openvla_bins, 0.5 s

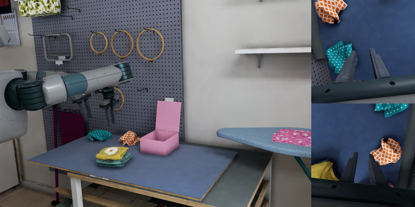R -273 118 1902, 5 93 36, 58 -32 75, 28. L -434 89 1968, 26 94 22, -47 33 -82, 36. Base. Camera 657, -4 -98 -20

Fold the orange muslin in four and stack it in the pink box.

131 136 128 139 166 140 55 128 128 128 128 128 128 72 128 128 128
